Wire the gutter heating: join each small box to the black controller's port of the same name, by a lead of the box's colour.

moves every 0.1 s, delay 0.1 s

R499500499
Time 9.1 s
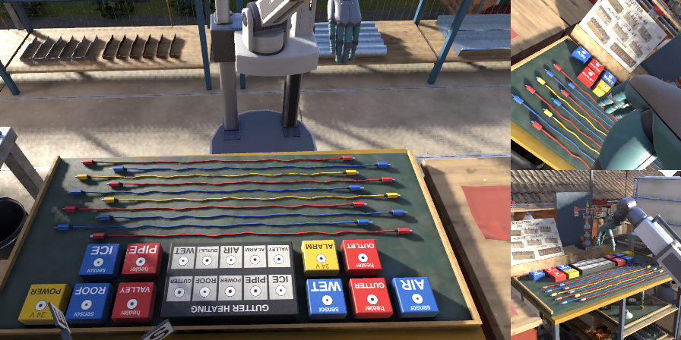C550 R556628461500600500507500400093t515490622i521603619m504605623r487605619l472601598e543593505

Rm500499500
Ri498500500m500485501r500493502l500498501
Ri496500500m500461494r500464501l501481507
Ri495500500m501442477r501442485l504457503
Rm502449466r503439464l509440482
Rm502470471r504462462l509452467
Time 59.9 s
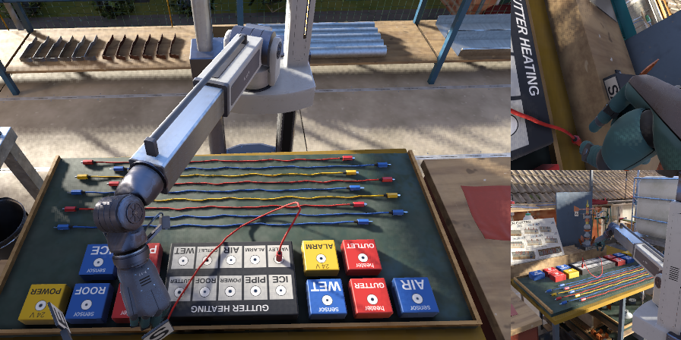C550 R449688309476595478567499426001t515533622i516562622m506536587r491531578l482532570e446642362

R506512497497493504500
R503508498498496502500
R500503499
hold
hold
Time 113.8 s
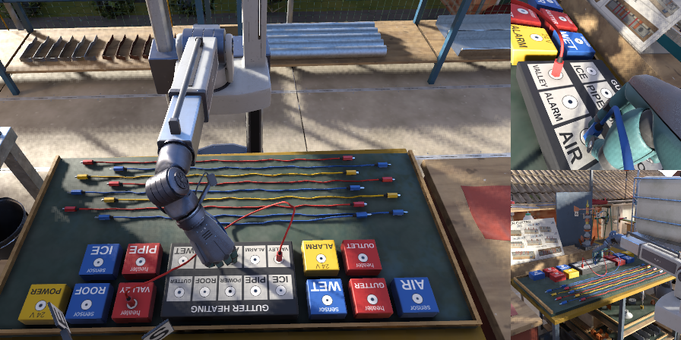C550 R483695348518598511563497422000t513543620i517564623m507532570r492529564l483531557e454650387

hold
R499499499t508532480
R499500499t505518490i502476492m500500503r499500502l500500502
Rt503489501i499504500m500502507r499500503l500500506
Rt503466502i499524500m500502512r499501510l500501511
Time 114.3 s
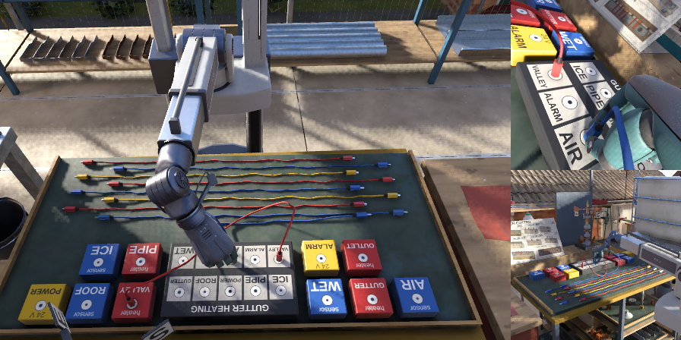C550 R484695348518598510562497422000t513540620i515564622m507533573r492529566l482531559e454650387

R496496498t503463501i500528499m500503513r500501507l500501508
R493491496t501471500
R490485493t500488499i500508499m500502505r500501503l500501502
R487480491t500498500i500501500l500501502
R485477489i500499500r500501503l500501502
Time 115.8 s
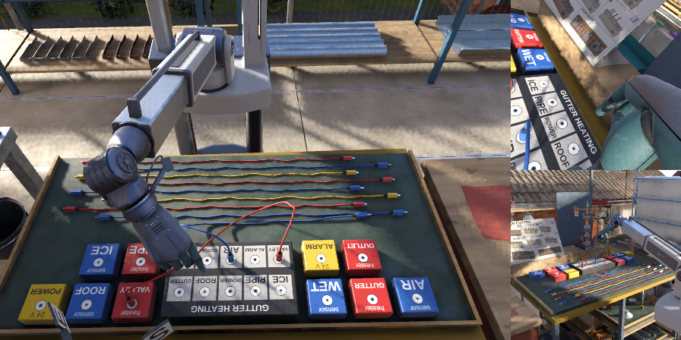C550 R466668335518598510562497422043t516505622i515590622m507536586r492531578l482532570e439626374

hold
R500501500
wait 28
R510494496497497504500t499502500i499488501
R520489493494494508500t499505500i499484501
R529491493491490511500t500509500i500483501
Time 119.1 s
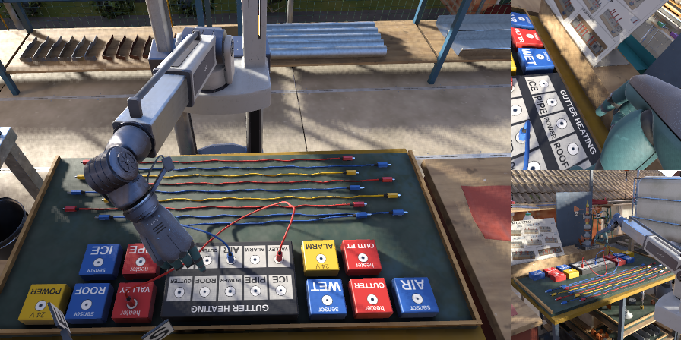C550 R469666334514599507565497424039t515506622i515584623m507536586r492531578l482532570e444623373

R534495494489487512500t500509500i500487500
R539497496488483512500t500507500i500493500
R542498498488479511500t500506500i500495500
R543499501488477509500t500507500
R544500503488476507500t500508500i500498500
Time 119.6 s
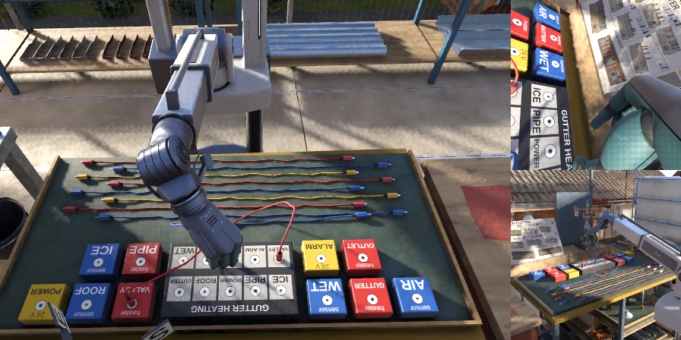C550 R488664332493599487586499449019t515518622i515568623m507536586r492531578l482532570e466621373

R543500505488476506500t500509500
R543500506488475504500t501504499i501495499
R543501509488475503500t501514495i502483496m500499497r500499497l501500498
R544501511488475502500t500502500i500501500m499500500r499500500l501501501
R544501513489475500500t500503499i500502500l500500501
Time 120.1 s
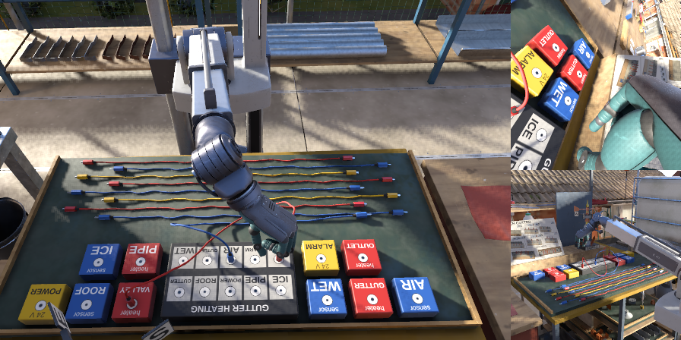C550 R513664335497592461600501493000t516531620i517557621m507536585r492531577l482532569e483623377

R543501516489474499500t501513496i501491497m500499498r500499498l501500499
R541502519490474498500t503527488i505473490m501498496r500499496l502499496
R541503521490474497500t503525488i505474489m501498496
R540504524491474496500t499488505i498517504m500501503r500501502l500501503
R539506527492474496500t499490505i498512503m500501503l500501502
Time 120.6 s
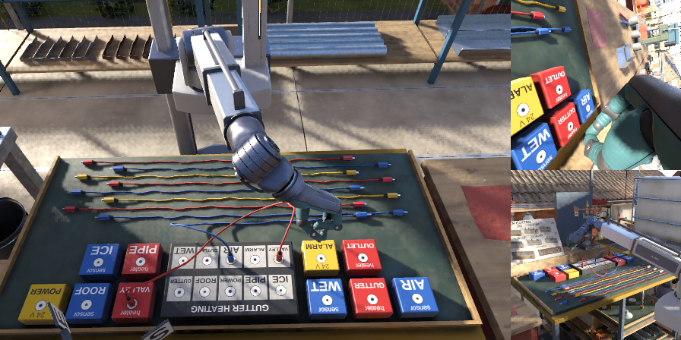C550 R538665345522582447591502541000t516542617i518551619m507534583r491530575l483531566e497627381

R537510529492474495500t499487504i498514503l500501502
R534513532493473494500i499506501m500501502l500501502
R531517535494473494500
R528522537494473493500t500499500i500501500
R525529539495473493500
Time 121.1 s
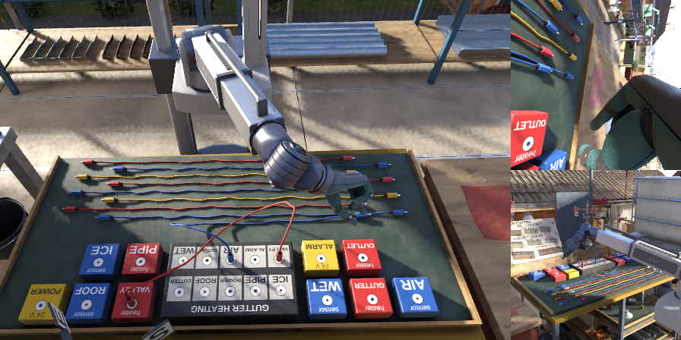C550 R559672364555571455560504580007t515529621i515566623m507536587r491532578l482532570e508638385

R521534539497474493500
R516535532498479494500
R509534523499485496500
R504528514500490498500
R502520506500495499500
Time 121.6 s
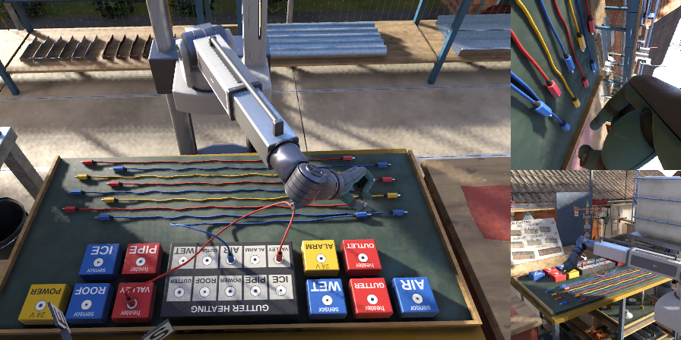C550 R569689382576561477526504596007t515529621i515566623m507536587r491532578l482533570e515656388

R500511502
hold
hold
hold
hold
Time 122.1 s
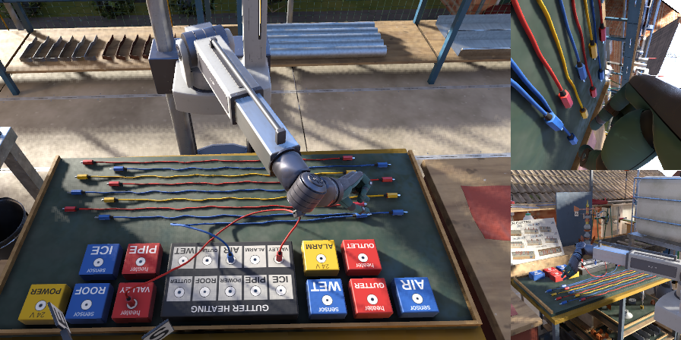C550 R569693383576561479524504597007t515529621i515566623m507536587r491532578l482533570e516659388

hold
R498499499
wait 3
R499512500500503499500
R498524501501506499500
R498524501501506500500
